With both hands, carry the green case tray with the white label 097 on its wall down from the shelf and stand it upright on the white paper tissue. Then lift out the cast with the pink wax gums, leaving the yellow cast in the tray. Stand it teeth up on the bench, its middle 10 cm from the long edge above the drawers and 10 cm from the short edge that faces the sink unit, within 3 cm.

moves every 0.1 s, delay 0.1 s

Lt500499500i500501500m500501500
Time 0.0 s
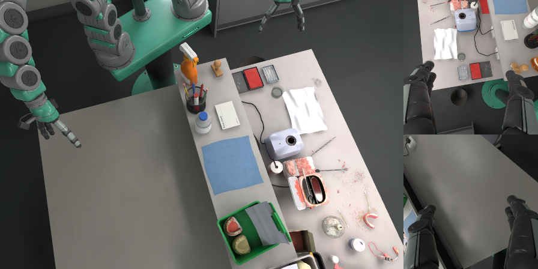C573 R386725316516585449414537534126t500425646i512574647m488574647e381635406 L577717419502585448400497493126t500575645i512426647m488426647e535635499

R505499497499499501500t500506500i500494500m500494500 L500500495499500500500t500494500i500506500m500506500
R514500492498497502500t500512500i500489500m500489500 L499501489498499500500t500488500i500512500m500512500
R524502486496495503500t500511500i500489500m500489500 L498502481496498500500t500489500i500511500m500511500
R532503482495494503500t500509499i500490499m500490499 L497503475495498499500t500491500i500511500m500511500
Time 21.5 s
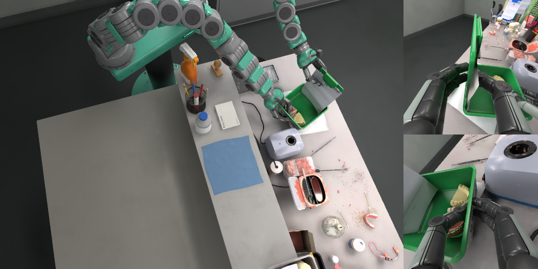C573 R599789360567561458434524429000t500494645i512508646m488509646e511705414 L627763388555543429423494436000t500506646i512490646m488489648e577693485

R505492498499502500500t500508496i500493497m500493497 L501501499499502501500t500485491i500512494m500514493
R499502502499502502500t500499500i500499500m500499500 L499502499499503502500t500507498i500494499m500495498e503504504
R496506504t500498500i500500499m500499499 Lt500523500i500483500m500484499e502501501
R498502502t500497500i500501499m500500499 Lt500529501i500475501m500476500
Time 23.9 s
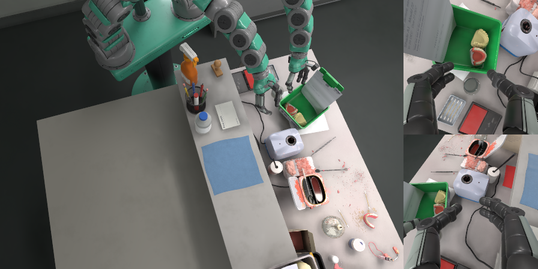C573 R573755356541573445421498438031t500475646i512523646m488524646e498678428 L604770386514591460430480431060t500539645i512462647m488462647e562663449

R511496503498499494500 L502516470508499511500
R510497503498499495500 L504513473506500509500
R508497503498499496500 L504510480504500506500
R505498502499499497500 L502507489502500503500
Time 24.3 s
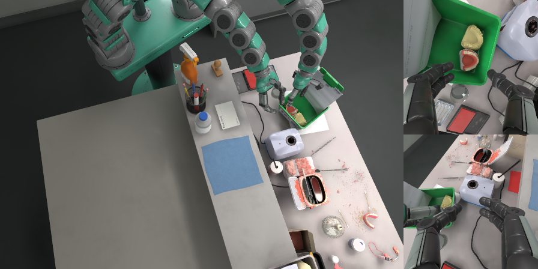C573 R578754357548568444422503437031t500475646i512523646m488524646e498680430 L604776374499596471434478428060t500539645i512462647m488462647e567671430

hold
hold
hold
hold
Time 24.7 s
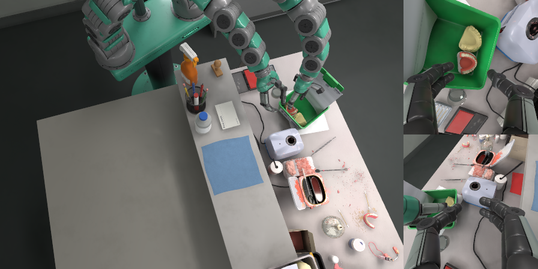C573 R579753358549566444423504436031t500475646i512523646m488524646e498680431 L605777372498596472434478428060t500539645i512462647m488462647e569674427

hold
hold
L499500501
hold
L499500500
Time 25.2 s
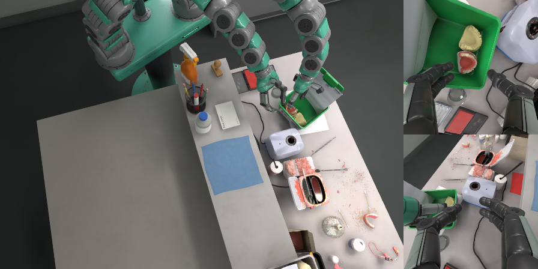C573 R579753358549566444423504437031t500475646i512523646m488524646e498680431 L604777372498596472434478428060t500539645i512462647m488462647e568673428

hold
hold
L501503498500492500500
L502506496500485500500
L502507495500482500500
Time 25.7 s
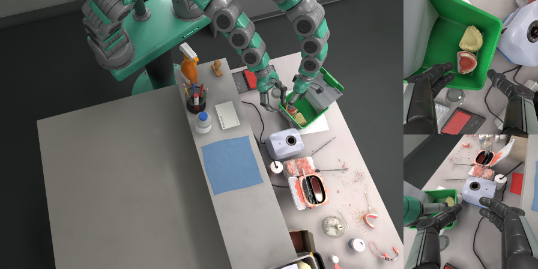C573 R579753358549566444423504437031t500475646i512523646m488524646e498680431 L605778372500596472440478423060t500539645i512462647m488462647e568673427

L502508495500484501500
L502514496503491506500
L502522498506499511500
L502529499506503512500
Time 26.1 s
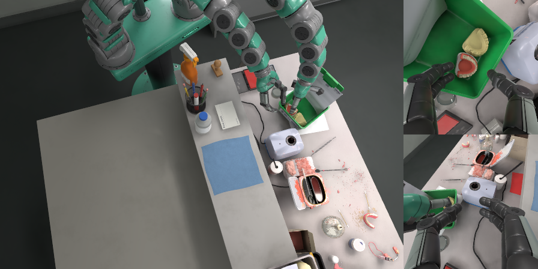C573 R579753358549566444423504437031t500475646i512523646m488524646e498680431 L605783370499597475456477413060t500539645i512462647m488462647e567677423

L502533501505503510500
L503533502505501506500t500491501
L500500499501500500500t500490502i500496500m500496500
Lt500489502
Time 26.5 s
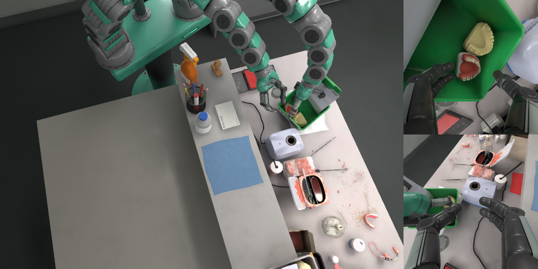C573 R579753358549566444423504437031t500475646i512523646m488524646e498680431 L606785370489596475456473415071t500550644i512462647m488462647e575683423

Lt500491501m500497500
hold
hold
hold
L500503500
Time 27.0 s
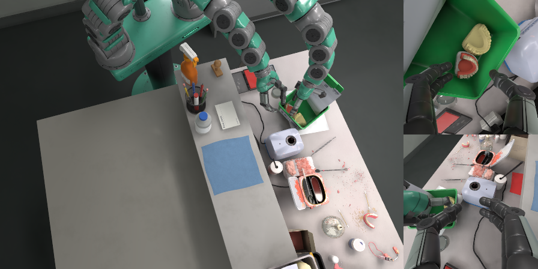C573 R579753358549566444423504437031t500475646i512523646m488524646e498680431 L606784370489596475456473414068t500543646i512458647m488458647e576682424

L500502500
L500501500
L500501500
L500501500
hold
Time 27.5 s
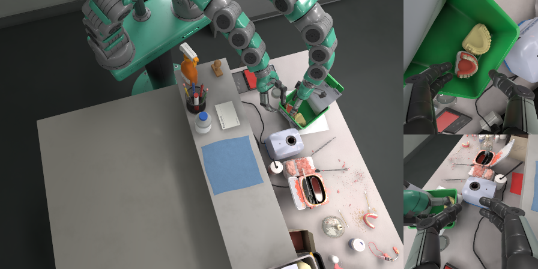C573 R579753358549566444423504437031t500475646i512523646m488524646e498680431 L606784370489596476456474414066t500541646i512458647m488458647e575682423

Lt500497500
hold
L501501500502503499500t500496500i500504500m500504500
L504501502505509500500t500496499i500503500m500503500
L505501504506514501500t500491498i500506499m500506499
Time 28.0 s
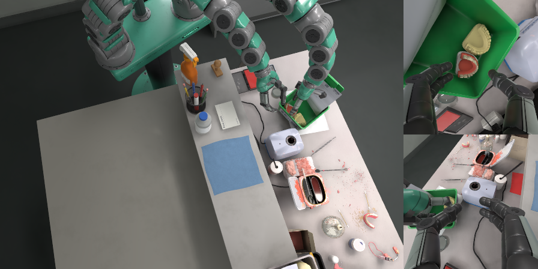C573 R579753358549566444423504437031t500475646i512523646m488524646e498680431 L606783370489597478453475415064t500541646i512460647m488460647e575682423

L504503507504517501500t500487498i500509499m500509499
L502502508502518500500t500502500i500501500m500501500
L499504508501519500500t500506501i500498501m500497501
L497506507501519501500
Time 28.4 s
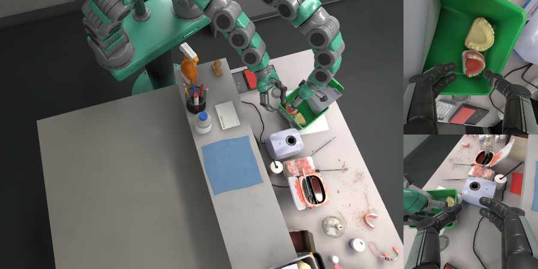C573 R579753358549566444423504437031t500475646i512523646m488524646e498680431 L608784373484598487434479428052t500534645i512465646m488465646e579685421

L496507505501519501500i500498500m500498500
L496507503501519501500
L496508502500519501500
L497509501500518502500
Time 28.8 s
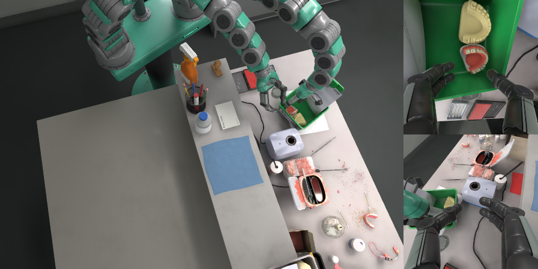C573 R579753358549566444423504437031t500475646i512523646m488524646e498680431 L606787375480598493416479449060t500539645i512462647m488462647e580689419

L498509500501517501500
L498510499501514500500
L499510498500508500500
L500509499500504500500
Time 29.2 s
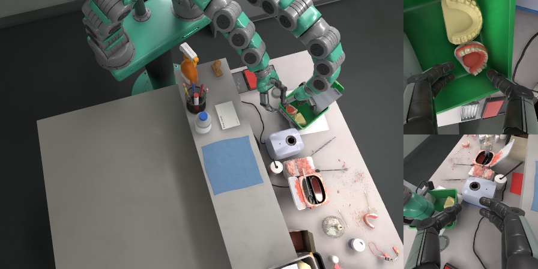C573 R579753358549566444423504437031t500475646i512523646m488524646e498680431 L605791375478597499407478469060t500539645i512462646m488462647e582693417

L501506500500501498500
L502503501501502496500
L505500501501505495500
L508499501502509494500
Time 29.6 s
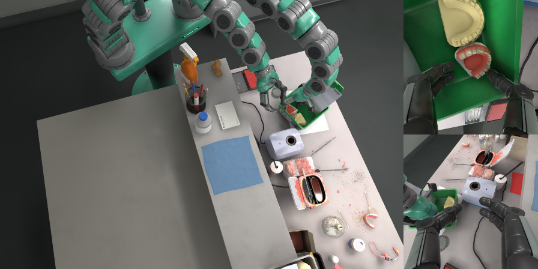C573 R579753358549566444423504437031t500475646i512523646m488524646e498680431 L605794375481598501405482473060t500539645i512462646m488462647e581695415

L509498501502511492500
L507497500502512491500
L506497500501510493500
L504496501
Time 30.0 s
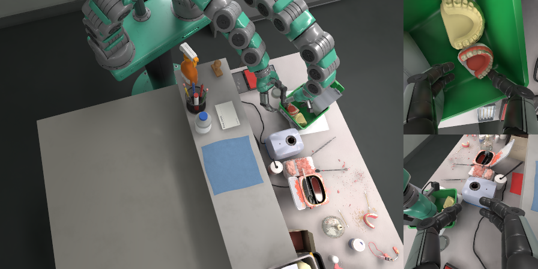C573 R579753358549566444423504437031t500475646i512523646m488524646e498680431 L609793375492600505401493488061t500540645i512462646m488462647e577694413

L500494501499497501500
L496492499497491505500t500499500
L496494495497487507500
L498497493498486508500
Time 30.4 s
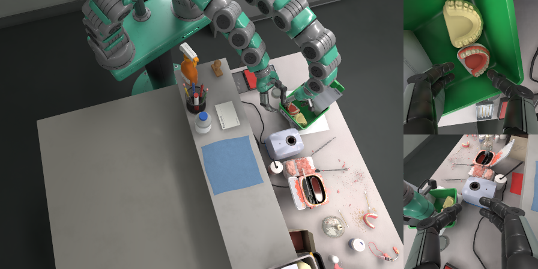C573 R579753358549566444423504437031t500475646i512523646m488524646e498680431 L609790375489599502402490482060t500539645i512462646m488462647e577692414

L498501493498486508500
L499502495498488507500
L499502498499493504500
L500501500499498501500
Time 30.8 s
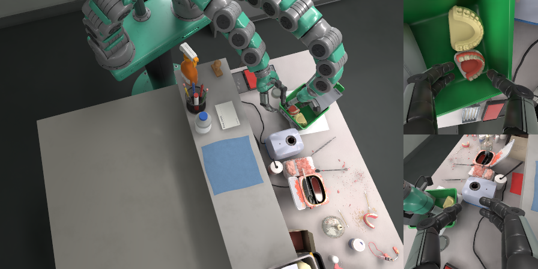C573 R579753358549566444423504437031t500475646i512523646m488524646e498680431 L608790372479598497409479465060t500539645i512462646m488462647e583694416

hold
hold
L500500500500494500500
L501500499500487500500
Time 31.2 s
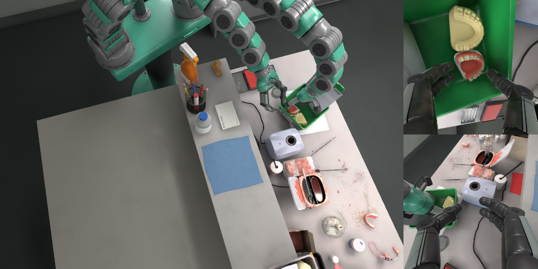C573 R579753358549566444423504437031t500475646i512523646m488524646e498680431 L608790372479598496409479464060t500539645i512462646m488462647e583694416

L501501498500483500500
L501502497500482499500
L500502497500481499500
L500503498500481500500
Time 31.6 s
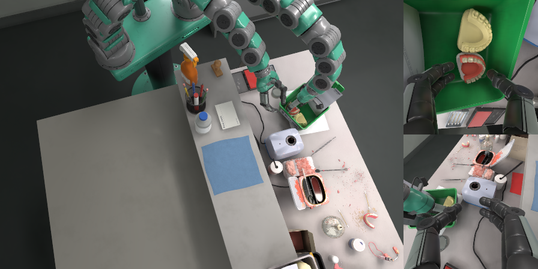C573 R579753358549566444423504437031t500475646i512523646m488524646e498680431 L608791372481598491421479442060t500539645i512462646m488462647e582693418

L500505500499482500500
L500507501500484499500
L501507501501489497500
L501508501502496496500
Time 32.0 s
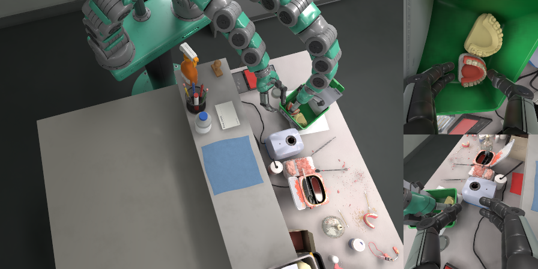C573 R579753358549566444423504437031t500475646i512523646m488524646e498680431 L608793371485598486438480424060t500539645i512462646m488462647e581692419

L501505502502500497500
hold
Li500498501
Lm500498500
Li500502501m500502501
Li500505500m500505500
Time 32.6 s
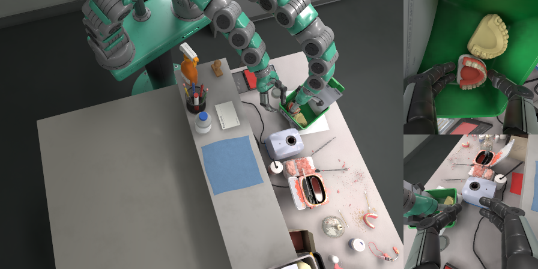C573 R579753358549566444423504437031t500475646i512523646m488524646e498680431 L609795372489599488438484423058t500539645i512465646m488464647e579691418

hold
Li500505500m500505500
Li500505500m500501500
Li500505500
Li500501500
Lt500494500i500502500m500504500
Lt500489499i500506499m500508499
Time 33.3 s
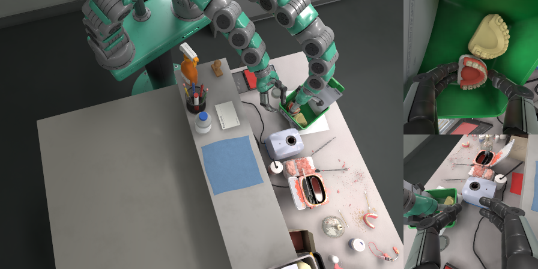C573 R579753358549566444423504437031t500475646i512523646m488524646e498680431 L609795372488599488438484423053t500538646i512470647m488467646e579691418

Lt500485497i500509498m500511498
Li500510498
L500497500t500486497i500511498m500512498
L500492500
L500483499
L499476499
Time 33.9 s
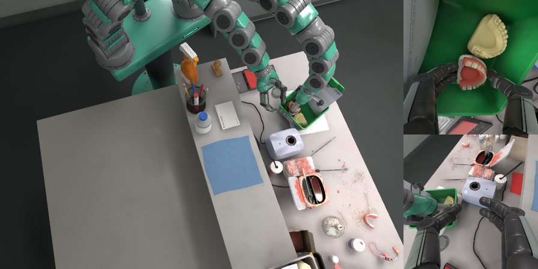C573 R579753358549566444423504437031t500475646i512523646m488524646e498680431 L609792372488599488438483423051t500537645i512471647m488468646e578689418

L499470500
L500468501
L501470500
L500476500
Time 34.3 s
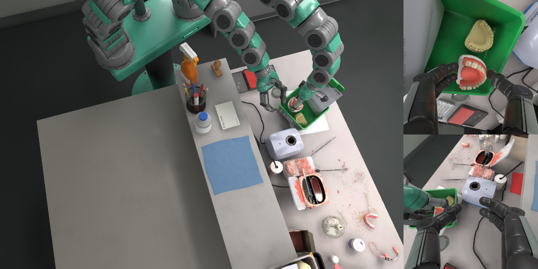C573 R579753358549566444423504437031t500475646i512523646m488524646e498680431 L609782372488599488438483423051t500537645i512471647m488468646e577683420

L500486500
L500494499
hold
hold
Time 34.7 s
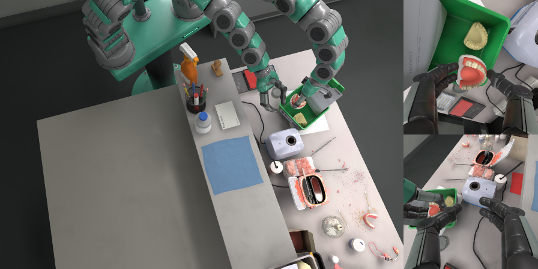C573 R579753358549566444423504437031t500475646i512523646m488524646e498680431 L608775372488599488438483423051t500537645i512471647m488468646e576680421

L501500500
hold
L501500500
hold
hold
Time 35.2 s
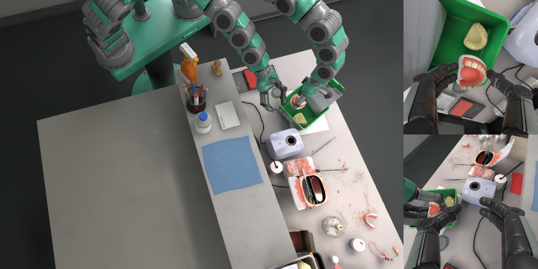C573 R579753358549566444423504437031t500475646i512523646m488524646e498680431 L609775372488599488438483423051t500537645i512471647m488468646e576680421

hold
L496499510
L491498521
L487498531
L483500539
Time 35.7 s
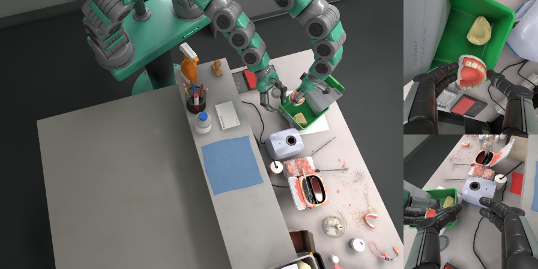C573 R579753358549567444423504437031t500475646i512523646m488524646e498680431 L606775377488599487438483423051t500537645i512471647m488468647e574677424

L483502545
L484507549
L493510549
L503515548e506500525
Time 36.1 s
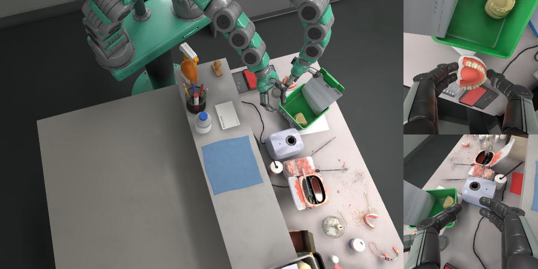C573 R579753358549567444423504437031t500475646i512523646m488524646e498680431 L600777397489599487438483423051t500537645i512471647m488468647e569669435

L520516541e518507522
L534513534
L542510528
L544509524
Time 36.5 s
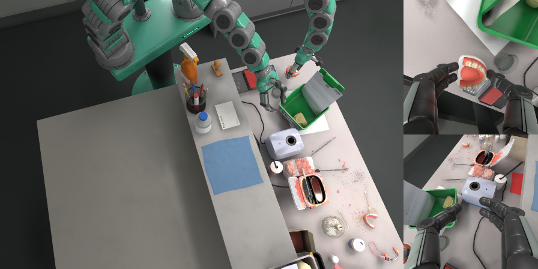C573 R579753358549566444423504437031t500475646i512523646m488524646e498680431 L610783413488598487438483423051t500537645i512471647m488468647e577671446

L537516519
L529520514
L516523508
L506522503
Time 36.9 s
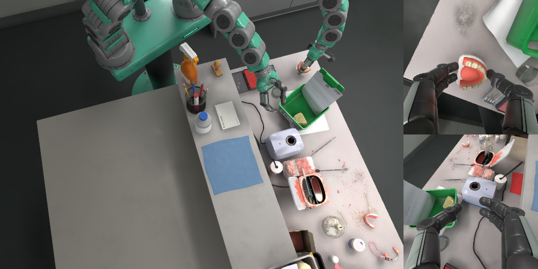C573 R579753358549566444423504437031t500475646i512523646m488524646e498680431 L626791421487598488438483423051t500537645i512471647m488468647e591681452

L501515500
L500509500
hold
hold
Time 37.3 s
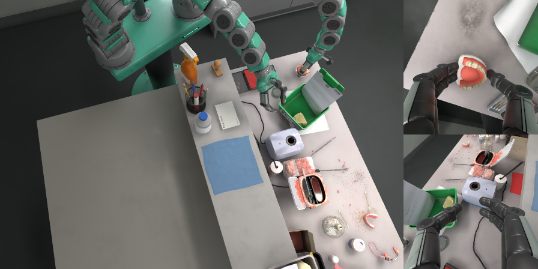C573 R579753358549566444423504437031t500475646i512523646m488524646e498680431 L626795421488599488438483423051t500537645i512471647m488468647e593684451

hold
hold
L499500500
L498500500
hold
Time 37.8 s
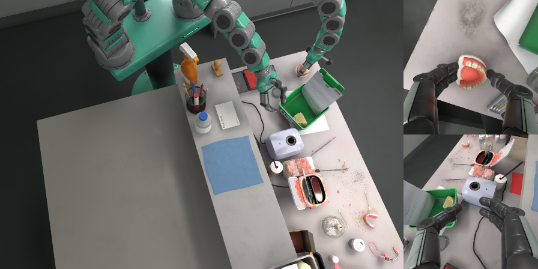C573 R579753358549566444423504437031t500475646i512523646m488524646e498680431 L626795421488599488438483423051t500537645i512471647m488468647e592684451

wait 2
L500500500t500493499i500506499m500506499
Lt500500501i500501500m500501500
Lt500501500i500499500m500499500
Lt500501500i500498500m500498500
Lt500501500i500497500m500497500
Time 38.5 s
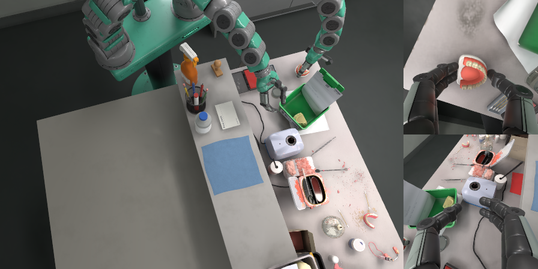C573 R579753358549566444423504437031t500475646i512523646m488524646e498680431 L625796421488599488438483423053t500539646i512470647m488467647e592684451

Lt500502500i500497500m500497500
Lt500508500i500488500m500491500
Lt500507500
Lt500503500
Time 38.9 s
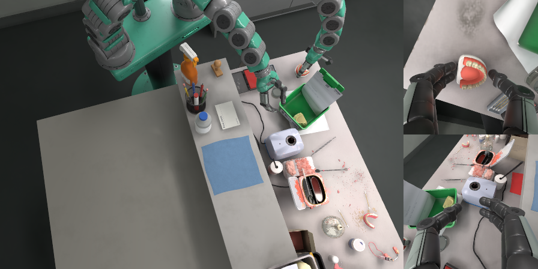C573 R579753358549566444423504437031t500475646i512523646m488524646e498680431 L625795421488599488438483423065t500544646i512463647m488461647e592684451

Lt500499500i500494500
L500497500i500495500
L500489500
L499478500i500499500
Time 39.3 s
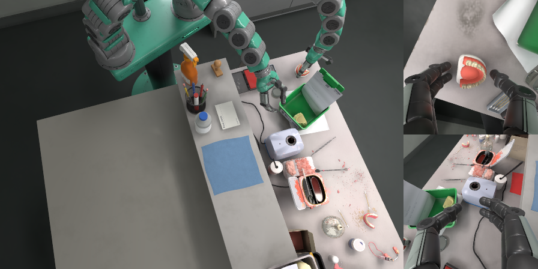C573 R579753358549566444423504437031t500475646i512523646m488524646e498680431 L625794421488599488438483423071t500545646i512456647m488457647e592684451

L498468500499500498500
L495461502497500495500i500501500
L490459505495500492500
L487460507493500489500
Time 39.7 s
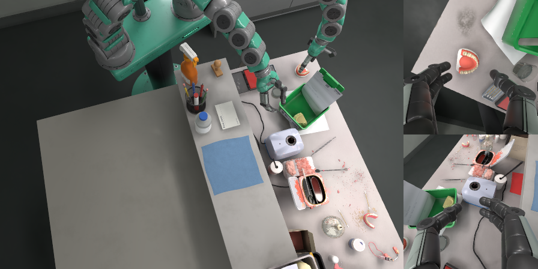C573 R579753358549567444423504437031t500475646i512523646m488524646e498680431 L624780421494599485437484424071t500544646i512456647m488457647e586674454

L484468509492500487500
L485475509492500486500
L486483507493500488500
L490490505496501492500
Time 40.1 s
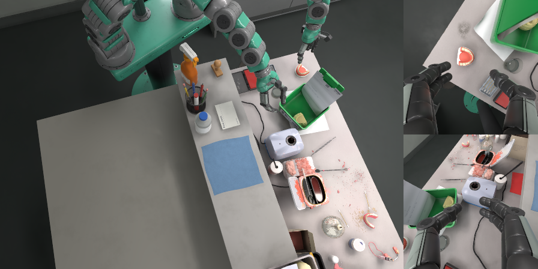C573 R579753358549567444423504437031t500475646i512523646m488524646e498680431 L618768425513596473434488425071t500544646i512456647m488457647e570659465

hold
hold
L501499500
L500499500
